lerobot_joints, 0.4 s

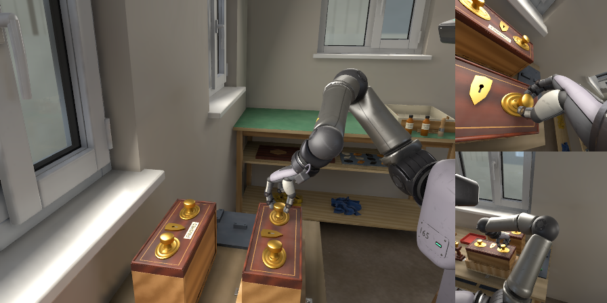R joints 150 32 49 118 -80 -86 118, 442 -123 204, 0 2 -100, 62 -78 -2, 23, tips 13 21 104, 20 56 105, 6 57 105, -9 36 47. Torso joints 680. Base. Camera 676 578 603, -14 -93 -34, -99 15 0
{"j1.pos": 150.4, "j2.pos": 32.1, "j3.pos": 48.5, "j4.pos": 118.2, "j5.pos": -79.5, "j6.pos": -85.6, "j7.pos": 118.0, "grip.pos": 29, "thumb_x.pos": 12.9, "thumb_y.pos": 21.2, "thumb_z.pos": 104.2, "index_x.pos": 19.7, "index_y.pos": 56.2, "index_z.pos": 105.4, "middle_x.pos": 5.7, "middle_y.pos": 57.4, "middle_z.pos": 104.9, "ring_x.pos": -8.7, "ring_y.pos": 35.8, "ring_z.pos": 47.3, "t1.pos": 680.3, "forward.pos": 0.0, "left.pos": 0.0, "turn_left.pos": 0.0}

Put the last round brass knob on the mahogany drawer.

{"j1.pos": 146.1, "j2.pos": 11.7, "j3.pos": 37.1, "j4.pos": 93.3, "j5.pos": -46.6, "j6.pos": -100.5, "j7.pos": 155.6, "grip.pos": 10, "thumb_x.pos": 15.1, "thumb_y.pos": 37.7, "thumb_z.pos": 99.3, "index_x.pos": 17.9, "index_y.pos": 45.9, "index_z.pos": 102.4, "middle_x.pos": 5.5, "middle_y.pos": 48.8, "middle_z.pos": 102.1, "ring_x.pos": -8.7, "ring_y.pos": 35.1, "ring_z.pos": 47.5, "t1.pos": 679.6, "forward.pos": 0.0, "left.pos": -0.1, "turn_left.pos": 0.0}
